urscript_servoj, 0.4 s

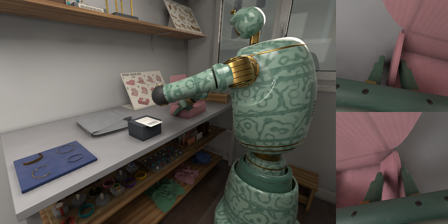R joints 107 38 -109 130 63 -85 127, 511 -98 56, 61 16 -78, 11 -99 -12, 36. L joints 85 31 -96 128 68 -124 142, 504 110 27, 69 10 -72, 8 -99 -6, 30. Torso joints 199. Base. Camera -100 876 338, 63 -71 -30, -75 -66 -2
servoj([1.8653, 0.6558, -1.9074, 2.2767, 1.1081, -1.4893, 2.2125]) # right
rq_move(171) # right
servoj([1.4895, 0.5402, -1.6767, 2.2340, 1.1830, -2.1689, 2.4777]) # left
rq_move(185) # left
set_torso([0.199])
set_base([0.000, 0.000, 0.0000])

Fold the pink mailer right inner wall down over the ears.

servoj([1.8295, 0.5120, -1.9901, 2.2573, 1.0934, -1.8111, 2.4966]) # right
rq_move(172) # right
servoj([1.4731, 0.5341, -1.6970, 2.2155, 1.1322, -2.1670, 2.4854]) # left
set_torso([0.198])
